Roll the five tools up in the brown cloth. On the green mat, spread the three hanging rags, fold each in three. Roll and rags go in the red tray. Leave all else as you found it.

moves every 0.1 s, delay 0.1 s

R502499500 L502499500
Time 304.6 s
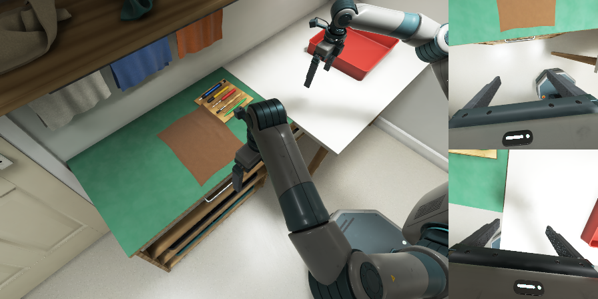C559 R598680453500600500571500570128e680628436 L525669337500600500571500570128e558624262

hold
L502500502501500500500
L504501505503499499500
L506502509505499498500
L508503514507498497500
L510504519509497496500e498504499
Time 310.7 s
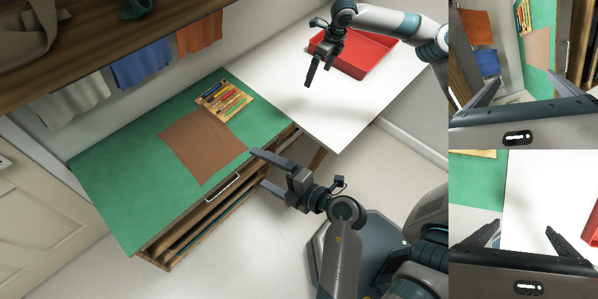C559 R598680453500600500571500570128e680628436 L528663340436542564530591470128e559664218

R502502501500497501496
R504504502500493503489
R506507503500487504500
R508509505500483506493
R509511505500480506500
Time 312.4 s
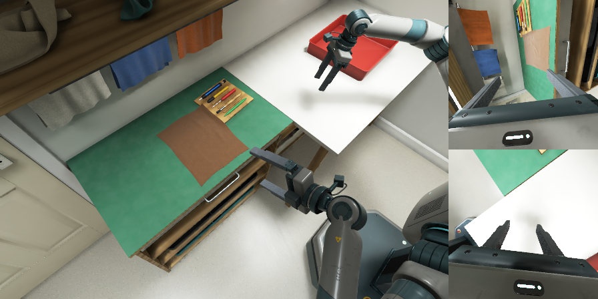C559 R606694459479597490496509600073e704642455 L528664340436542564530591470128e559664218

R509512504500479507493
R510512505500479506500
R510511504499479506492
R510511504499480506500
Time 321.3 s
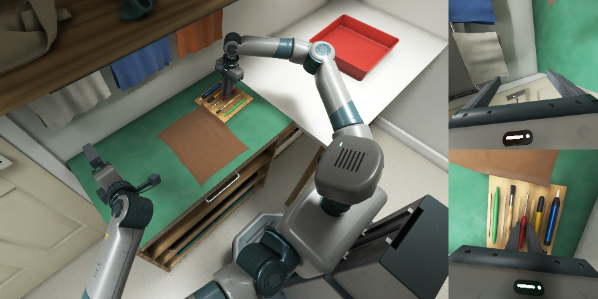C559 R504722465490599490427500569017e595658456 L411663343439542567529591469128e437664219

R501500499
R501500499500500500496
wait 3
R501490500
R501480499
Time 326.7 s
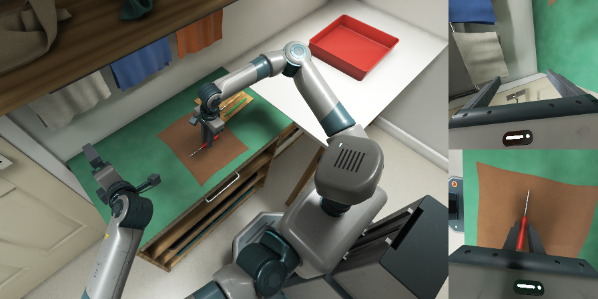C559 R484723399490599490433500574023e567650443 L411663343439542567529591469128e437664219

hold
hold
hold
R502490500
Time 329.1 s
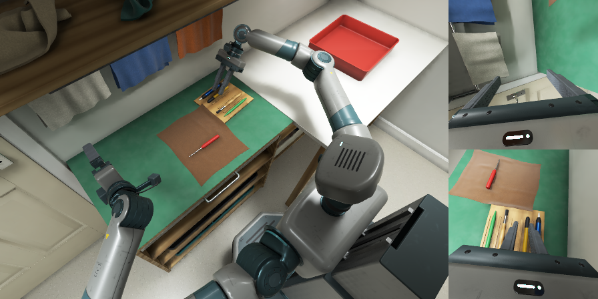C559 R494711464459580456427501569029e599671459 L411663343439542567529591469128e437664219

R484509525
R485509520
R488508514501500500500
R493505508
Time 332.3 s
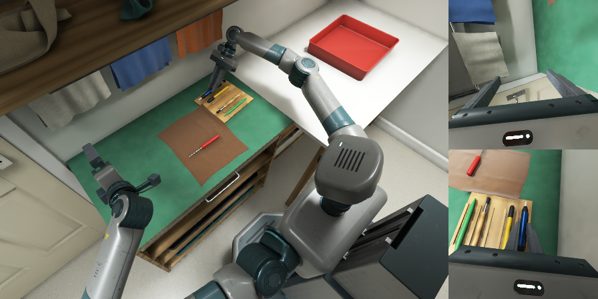C559 R486720474458579455427500569018e585676456 L411663343439542567529591469128e438664219

R506476492
R515478479e526489506
R523483466e544493509
R526489455e548497510
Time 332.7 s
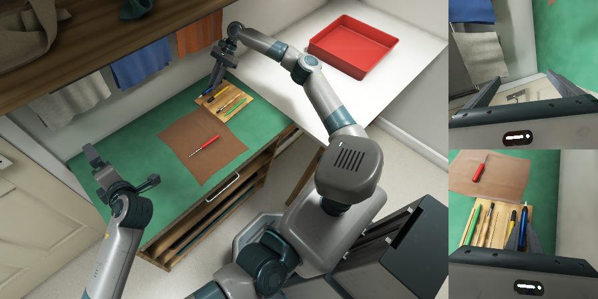C559 R488713472458579456427500569018e588673457 L411663343439542567529591469128e437664219

R523492449e543500507
R512495445499501500500e530499504
R503497443e517499502
R496498442499501500500e508497500
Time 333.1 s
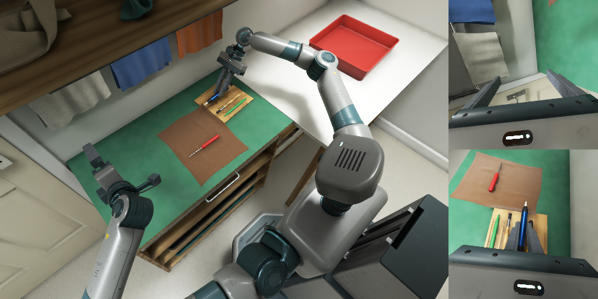C559 R495710456457579457428499569018e604671460 L411663343439542567529591469128e438664219

R494498442499501500500
R494498442
R494498442499502501500
R493498442
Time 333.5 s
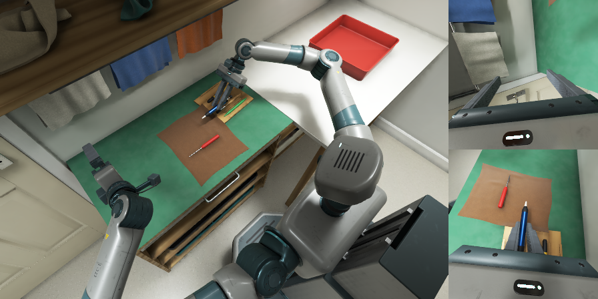C559 R493710436457579457429499571018e606670460 L411663343439542567529591469128e437664219

R493499442499502500500e489492498
R493498443e485489497
R494498443499501500500e482488496
R494498443500501501500e480488495
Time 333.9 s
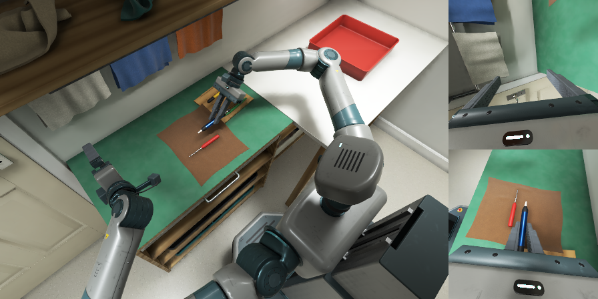C559 R490710416456579458431500572018e603667459 L411663343439542567529591469128e437664219

R494499444500502501500e478488494
R495505450e480491495
R496511459499501500500
R498518474
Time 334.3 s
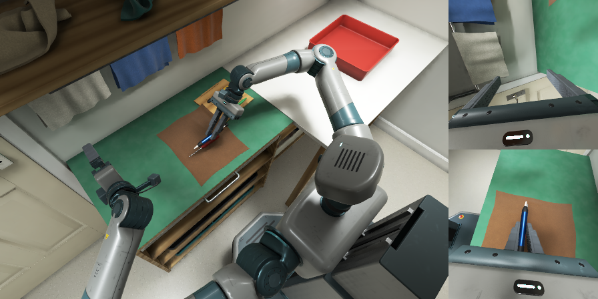C559 R488710397454579459432499574018e597662457 L411663342439542567529591469128e437664219

R500523486
R501522495
R502519499
R501513500
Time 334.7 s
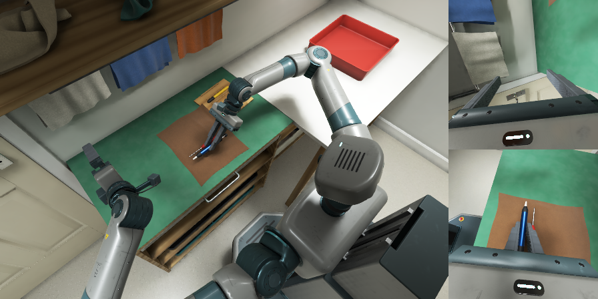C559 R487717390455579458433500574018e593664457 L411664343439542567529591469128e437664219

R501509500
R501505500
R501503500
hold
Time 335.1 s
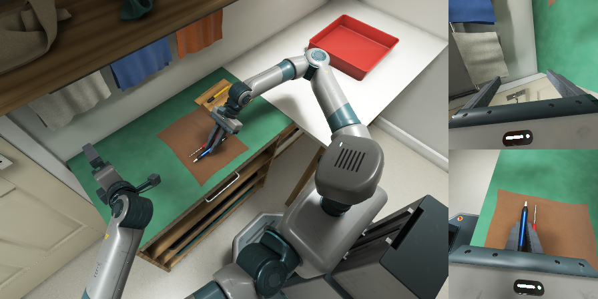C559 R487721390454579458433500574018e593667457 L411663343439542567529591469128e437664219

hold
hold
R502499500500500500510
R502499500500500500506
hold
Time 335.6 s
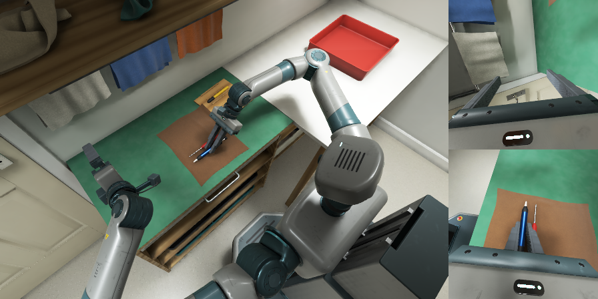C559 R487722390454579459433500574018e593667457 L411663343439542567529591469128e437664219

hold
hold
hold
hold
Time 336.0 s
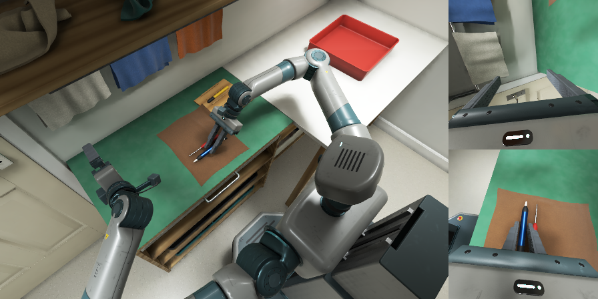C559 R487722390455579459433500574024e593667458 L411663343439542567529591469128e437664219

hold
R501495500
R501490500
R501483501
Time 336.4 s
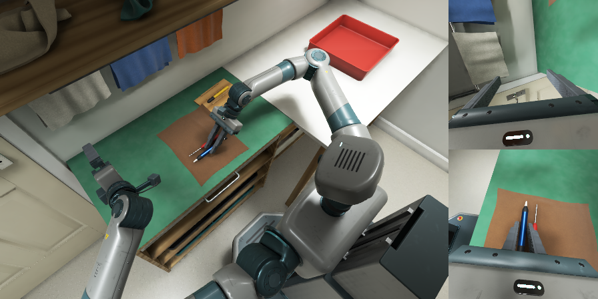C559 R487721390455579458433500574024e593667457 L411663343439542567529591469128e437664219

R501478503e501487498
R502478515502500499500
R503481529503499498500
R505488542504499496500
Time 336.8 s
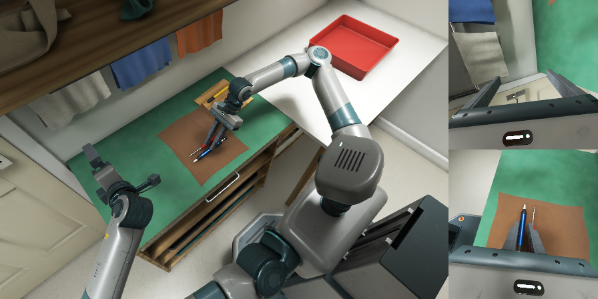C559 R487715392455579459433500574024e594663457 L411663343439542567529591469128e437664219

R506492550504498496500
R507495553505498495500
R507496553505498495503e504496500
R507496553505499495500
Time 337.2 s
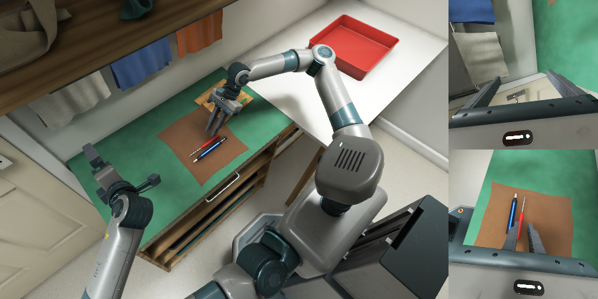C559 R488712408459583462431500573024e597663458 L411663343439542567529591469128e437664219

R507495554505499495500
R507496554506499495500
R507496554506499495500
R507496554506499495500
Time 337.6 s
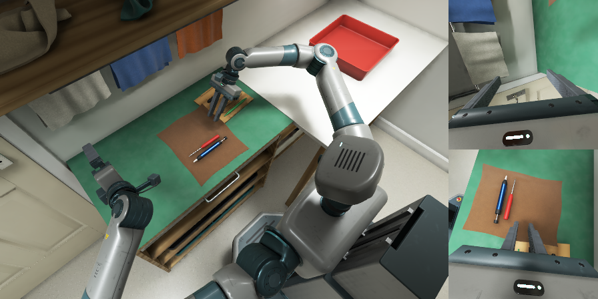C559 R490711426465587466430500571027e598662458 L411663343439542567529591469128e437664219

R507496554505499495500e490494497
R506495554505498495500
R506496553505498495500
R506500551505499496500
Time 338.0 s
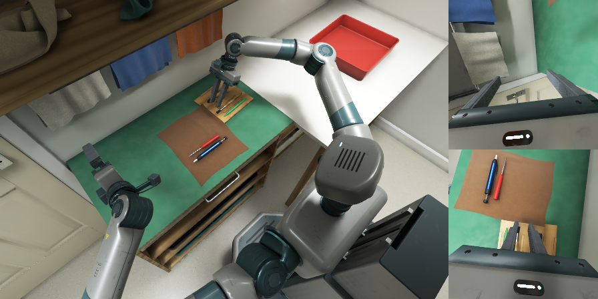C559 R492710445471591470429500570027e596660457 L411663343439542567529591469128e437664219

R506506547505499496500
R505513538
R503518529
R502521521
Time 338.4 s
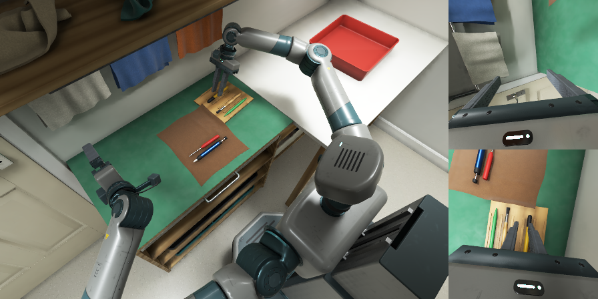C559 R494711461476594474427500569027e591661456 L411663343439542567529591469128e437664219

R502520515e495510501
R502516508e497506501
R501512504
R501509501
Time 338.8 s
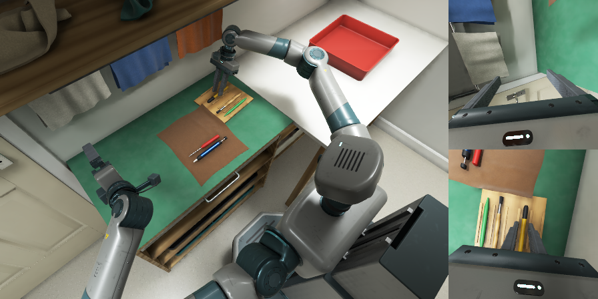C559 R494718467477594475427500569027e590664456 L411663343439542567529591469128e437664219

R501507500
hold
hold
hold
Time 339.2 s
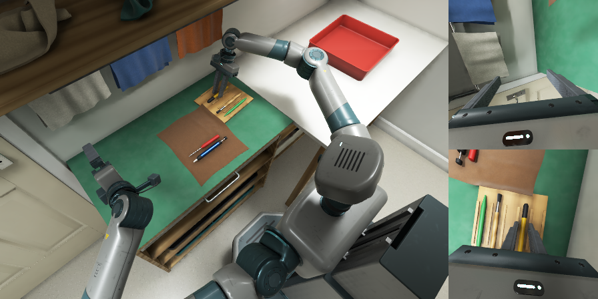C559 R494721468476594475427500569027e590665457 L411663343439542567529591469128e438664219

R501499500500500500497
hold
R501499500500500500497
R501499499500500500497
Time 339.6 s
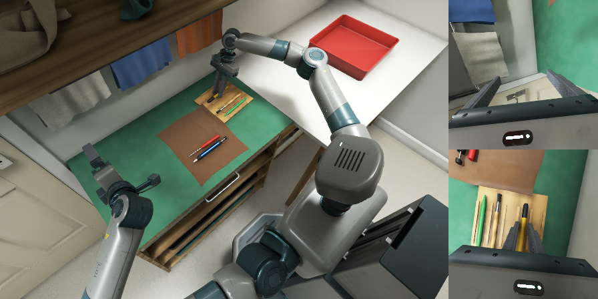C559 R494721468477594475427500569022e590665457 L411663343439542567529591469128e437664219

R501499499500500500497
R501499499500500500497
R501499500500500501497
R502499500500500501497
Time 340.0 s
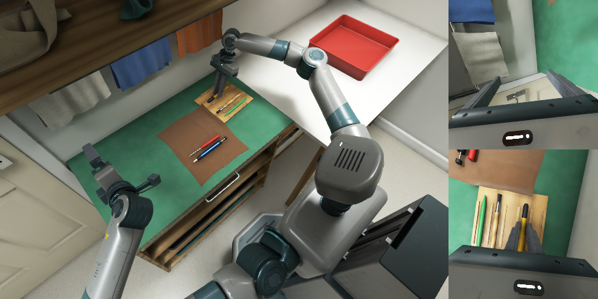C559 R494721468477594475427500569016e590665457 L411663343439542567529591469128e437664219

R502499500500500500497
R501499500500500500497
R501499500500500500497
hold
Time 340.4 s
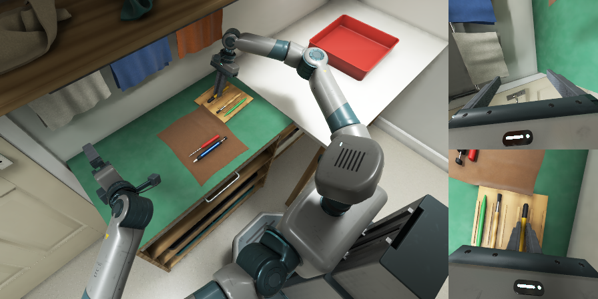C559 R494721468476594475427500569013e590665457 L411663343439542567529591469128e437664219

R501499500500500500497
hold
R501499499
hold
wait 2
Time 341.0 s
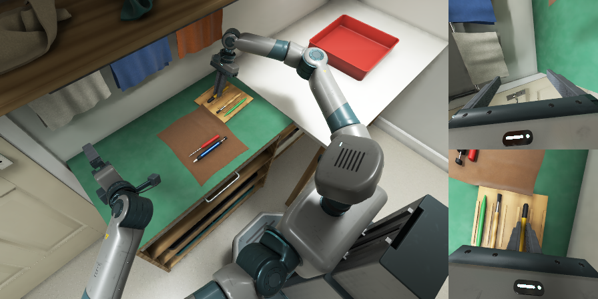C559 R494721468476594475427500569013e590665457 L411663343439542567529591469128e437664219

R501493500
R501486500
R501477497
R501472492
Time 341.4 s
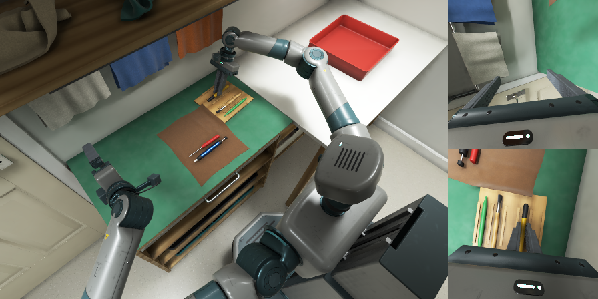C559 R494718468476594475427500569013e590665456 L411663343439542567529591469128e437664219

R499476477500501500500
R496483462e504487498
R495491450500502500500
R495495445
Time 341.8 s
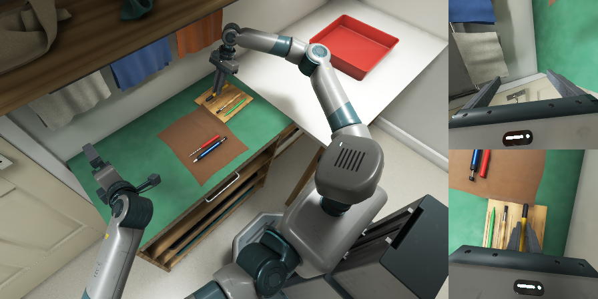C559 R493711459476594476428500569013e591660456 L411663343439542567529591469128e438664219

R495497443500502500500
R495498443
R494498443e494492496
R494497444499501500500e492490495
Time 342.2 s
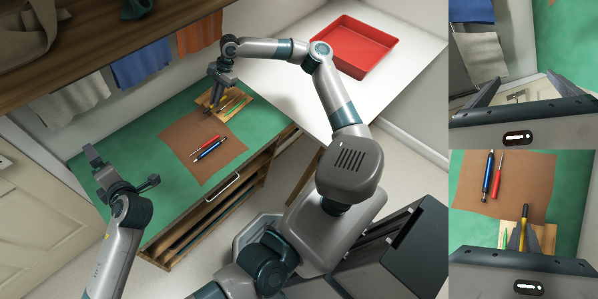C559 R491710440476594477430499571013e592658455 L411663343439542567529591469128e437664219

R495497444499502500500
R495497443
R495498443500502500500
R495498444
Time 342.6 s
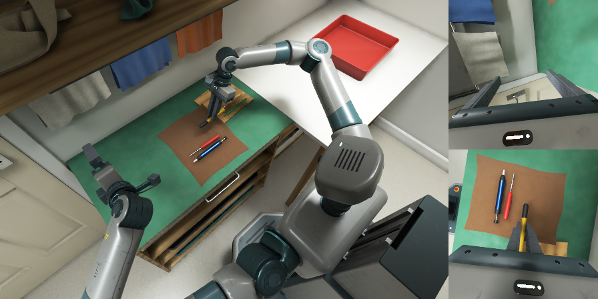C559 R488710420475594477431500572013e589654454 L411663343439542567529591469128e437664219

R494499444499502501500e480489490
R494502446e478490489
R495508456
R495513469
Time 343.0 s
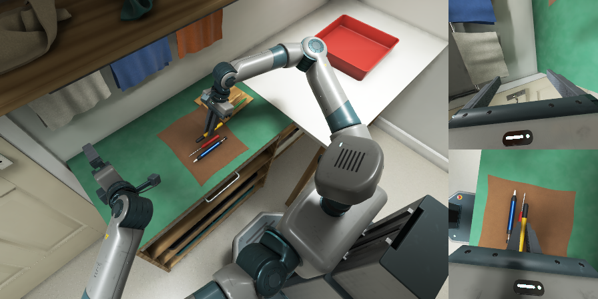C559 R486710401474594478433499574013e582650450 L411663342439542567529591469128e437664219

R496517479500500500500
R496518485
R498515490
R500512495
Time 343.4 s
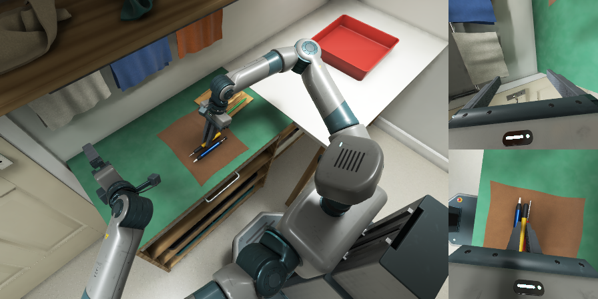C559 R484716394475594478433499574013e577650448 L411663343439542567529591469128e437664219

R501508499
R501505500
R501502500
hold
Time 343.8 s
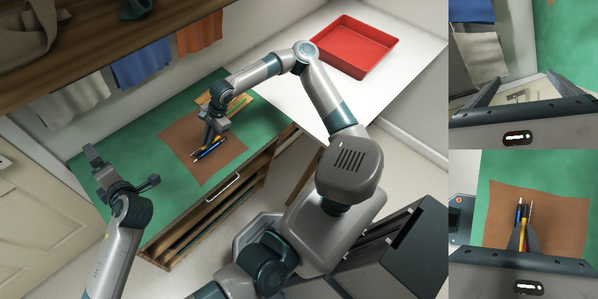C559 R484719393474594478433499574013e576652449 L411663343439542567529591469128e437664219

hold
R501500500500500500507
hold
hold
